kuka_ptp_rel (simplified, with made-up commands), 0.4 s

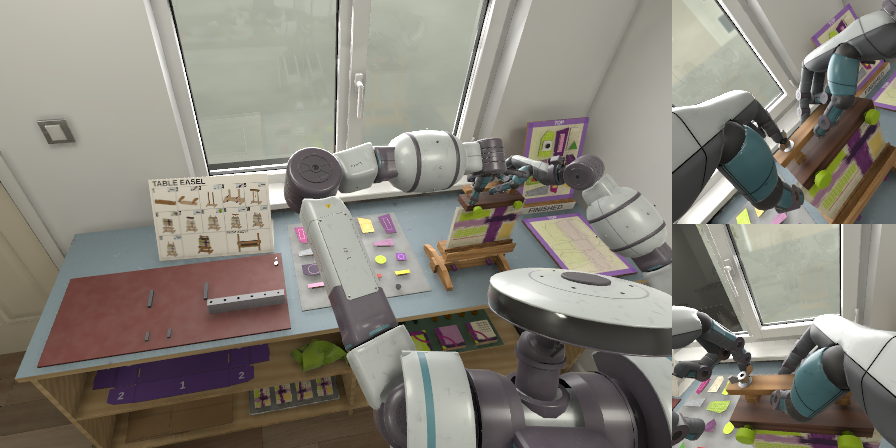R joints 95 49 -42 100 82 -60 49, 821 -141 368, -2 71 -70, 99 10 8, 9, tips 23 38 153, 25 77 154, 9 56 79. L joints 147 27 -101 105 67 -69 75, 776 -64 389, 17 -3 -98, -97 18 -17, 49, tips 21 -11 153, 21 -106 155, 9 -54 93. Torso joints 379. Base. Camera -215 347 1112, 75 0 -67, 2 -100 2

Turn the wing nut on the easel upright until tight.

R: PTP_REL {A1 0.15, A2 -0.09, A3 -0.04, A4 0.00, A5 -0.09, A6 -0.10, A7 0.11}
R: GRIP(0.0)
L: PTP_REL {A1 0.63, A2 -1.93, A3 0.18, A4 1.02, A5 0.02, A6 -1.23, A7 2.73}
L: GRIP(48.6)
